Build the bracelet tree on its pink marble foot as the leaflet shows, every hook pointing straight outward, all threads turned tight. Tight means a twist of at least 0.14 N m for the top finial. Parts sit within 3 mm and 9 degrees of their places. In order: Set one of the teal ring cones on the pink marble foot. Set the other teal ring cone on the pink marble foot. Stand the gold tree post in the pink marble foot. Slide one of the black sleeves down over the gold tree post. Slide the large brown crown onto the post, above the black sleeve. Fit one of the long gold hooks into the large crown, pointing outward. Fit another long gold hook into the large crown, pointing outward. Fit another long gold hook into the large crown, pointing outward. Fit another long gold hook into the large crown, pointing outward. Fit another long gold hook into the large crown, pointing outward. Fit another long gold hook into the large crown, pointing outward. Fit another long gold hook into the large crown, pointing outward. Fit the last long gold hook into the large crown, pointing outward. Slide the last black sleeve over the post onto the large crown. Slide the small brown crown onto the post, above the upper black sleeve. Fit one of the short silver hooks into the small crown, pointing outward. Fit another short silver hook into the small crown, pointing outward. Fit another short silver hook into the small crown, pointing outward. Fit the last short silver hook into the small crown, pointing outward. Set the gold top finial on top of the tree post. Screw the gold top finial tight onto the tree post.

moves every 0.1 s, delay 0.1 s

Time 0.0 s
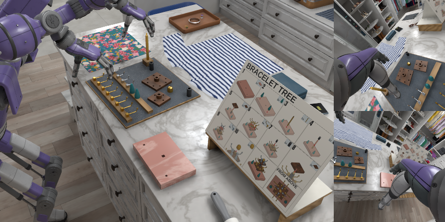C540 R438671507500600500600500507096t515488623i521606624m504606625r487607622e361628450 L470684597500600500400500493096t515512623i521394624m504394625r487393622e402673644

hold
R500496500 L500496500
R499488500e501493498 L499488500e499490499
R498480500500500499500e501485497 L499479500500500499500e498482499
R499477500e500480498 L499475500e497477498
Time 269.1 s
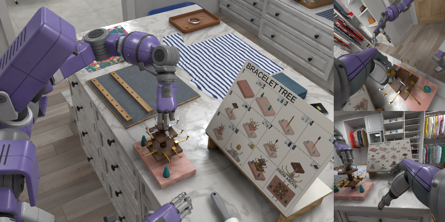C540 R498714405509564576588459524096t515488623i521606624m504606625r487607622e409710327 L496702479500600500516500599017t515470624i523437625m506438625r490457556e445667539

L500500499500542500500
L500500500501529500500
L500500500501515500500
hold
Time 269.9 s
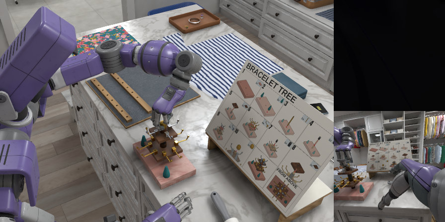C540 R498714405509564576588459524096t515488623i521606624m504606625r487607622e409710328 L496702479499600499566501575017t515470624i524437625m506438625r490457556e452667526

Lt500501500i500499500m500499500
Lt500501500i500498500m500498500
Lt500501500i500498500m500498500
Lt500503500i500497500m500497500
Lt500504500i500496500m501495500r500502504
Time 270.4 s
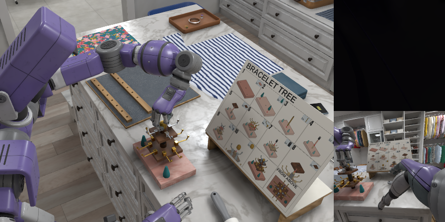C540 R498714405509564576588459524096t515488623i521606624m504606625r487607622e409710328 L496702479499600499566501575024t515473624i523433625m505435625r490457556e452667526

Li500498500r500503506
Li500499500r500502507
Lr500500506
L500500500500499499500r500500504
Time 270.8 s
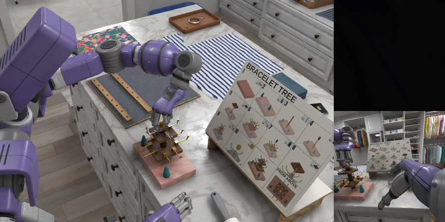C540 R498714405509564577588459524096t515488623i521606624m504606625r487607622e409710328 L496702479499600499566501575030t515476624i524431625m506431626r490460564e452667526

L500500500501498499500
L500500501501494500500
L500500500500489500500
L500500500500475500500e485498524
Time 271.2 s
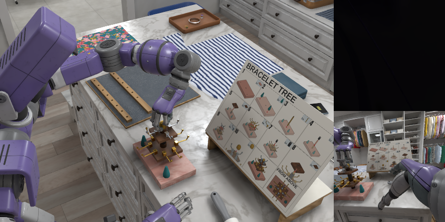C540 R498714405509564577588459524096t515488623i521606624m504606625r487607622e409710328 L496702479500600500559500581030t515476624i524431625m506431626r490460566e451667529

L500500500500459500500
L499499501500449500500
L499500501500445500500e466492539
L499500500499447500500
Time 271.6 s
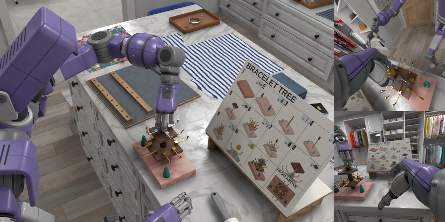C540 R498714405509564576588459524096t515488623i521606624m504606625r487607622e409711327 L496703480499600502493498600030t515476624i524431625m506431626r490460566e439664545

L499499499499447499500e471480522
L500499499499449499500e475469512
L500500500499453499500
L499500500500455500500
